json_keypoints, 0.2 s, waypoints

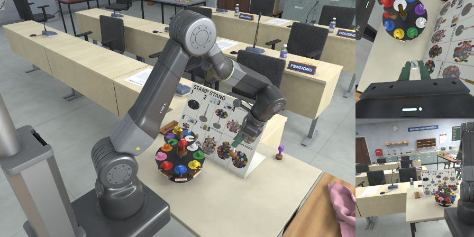R 505 -144 202, -18 40 -90, 91 41 0, 24. Base. Camera -223 -562 850, 59 59 -55, 70 -71 -2
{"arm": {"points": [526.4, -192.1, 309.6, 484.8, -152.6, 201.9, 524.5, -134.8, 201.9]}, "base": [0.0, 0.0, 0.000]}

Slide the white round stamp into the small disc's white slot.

{"arm": {"points": [478.7, -89.9, 340.1, 435.5, -56.7, 232.7, 450.4, -43.4, 232.6]}, "base": [0.4, -0.6, 0.001]}
